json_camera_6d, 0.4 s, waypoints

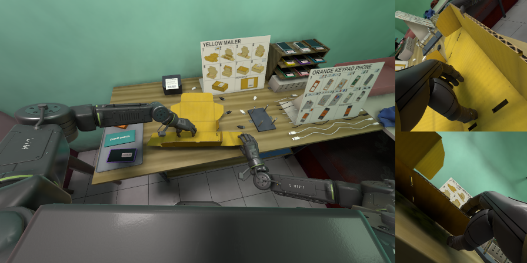R 210 50 650, -17 -34 92, -12 -92 -37, 40, tips 13 13 104, 18 65 105, 3 66 105, -10 66 102, -23 68 92. L -58 19 667, 0 54 84, -99 9 -6, 55, tips 12 -6 105, 18 -73 105, 3 -74 105, -10 -74 102, -24 -75 92. Base. Head 1 57. Camera 608, 0 -54 -84
{"right": {"position": [0.210, 0.050, 0.650], "rotation": [-0.978, 0.176, -0.117, -0.122, -0.923, -0.365], "gripper": 0.040, "thumb": [0.013, 0.013, 0.104], "index": [0.018, 0.065, 0.105], "middle": [0.003, 0.066, 0.105], "ring": [-0.010, 0.066, 0.102], "little": [-0.023, 0.068, 0.092]}, "left": {"position": [-0.058, 0.019, 0.667], "rotation": [0.104, 0.837, -0.537, -0.995, 0.088, -0.055], "gripper": 0.055, "thumb": [0.012, -0.006, 0.105], "index": [0.018, -0.073, 0.105], "middle": [0.003, -0.074, 0.105], "ring": [-0.010, -0.074, 0.102], "little": [-0.024, -0.075, 0.092]}, "base": [0.000, 0.000, 0.000], "head": [0.015, 0.997]}

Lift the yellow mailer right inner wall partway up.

{"right": {"position": [0.211, 0.051, 0.650], "rotation": [-0.978, 0.176, -0.117, -0.122, -0.923, -0.365], "gripper": 0.040, "thumb": [0.012, 0.013, 0.104], "index": [0.018, 0.065, 0.105], "middle": [0.003, 0.065, 0.105], "ring": [-0.010, 0.066, 0.102], "little": [-0.023, 0.068, 0.092]}, "left": {"position": [-0.058, 0.036, 0.690], "rotation": [0.099, 0.835, -0.541, -0.995, 0.083, -0.054], "gripper": 0.055, "thumb": [0.012, -0.006, 0.105], "index": [0.018, -0.073, 0.105], "middle": [0.003, -0.074, 0.105], "ring": [-0.010, -0.073, 0.102], "little": [-0.023, -0.075, 0.092]}, "base": [0.000, 0.000, 0.000], "head": [0.013, 0.997]}
